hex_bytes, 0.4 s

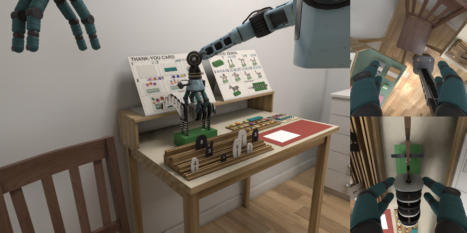R 83 261 1089, 0 100 1, -55 -1 84, 52, tips 19 -34 131, 19 34 132, -19 41 131, -19 -41 131. L -205 -20 458, 0 100 0, 45 0 89, 112, tips 19 66 131, 19 -66 131, -19 -66 131, -19 66 131. Base. Camera 427, -1 26 96, 100 4 0

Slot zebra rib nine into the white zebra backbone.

806801857800800800A94800800800800800800800800800800800800800800800800800800000800800800800800800800800800800800800800800800
